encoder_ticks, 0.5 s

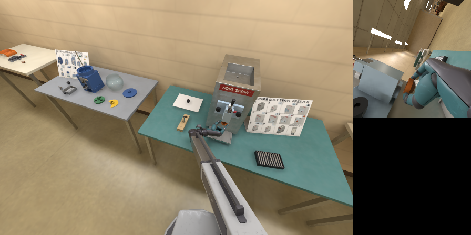R joints -27 60 257 79 100 41, 729 110 192, 84 -44 32, -46 -89 -2, 17, tips 14 19 122, 15 71 123, 7 32 73, -8 29 66, -17 31 58. Torso joints 704. Base. Head 21 48. Camera 27 200 961, 62 24 -75, 36 -93 0
1736,2731,257,2952,3186,2517,17,14,19,122,15,71,123,7,32,73,-8,29,66,-17,31,58,704,0,0,2048,2289,2599

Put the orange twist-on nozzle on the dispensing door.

1751,2748,278,2942,3171,2505,2,15,28,121,16,61,122,7,32,73,-9,29,64,-16,31,59,704,0,0,2048,2289,2599
